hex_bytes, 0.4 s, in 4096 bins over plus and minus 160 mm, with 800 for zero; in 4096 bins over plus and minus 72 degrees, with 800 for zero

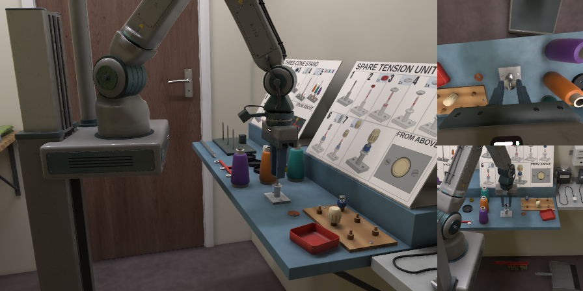R 143 289 865, 0 100 0, -25 0 97, 26. Base. Camera 365, 0 25 97, 100 1 0

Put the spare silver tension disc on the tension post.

7FB7FE8DA800800800FFF800800800
